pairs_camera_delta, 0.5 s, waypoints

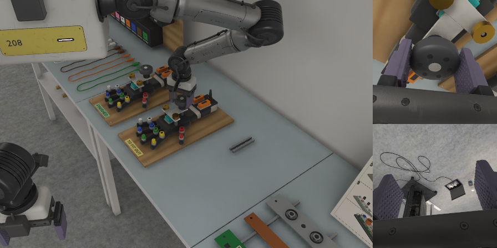R -292 207 704, 0 75 67, 99 -8 8, 94. L -16 -90 1360, 1 74 67, -89 -30 34, 56. Base. Camera 958, -1 -74 -67

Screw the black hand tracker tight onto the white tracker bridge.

R: position x=+1 y=+0 z=+0 | L: position x=+1 y=+0 z=+0 rotation rx=+0.2 ry=+42.1 rz=+37.7 grip=-10 | base forward=+0 left=+0 turn_left=+0.0
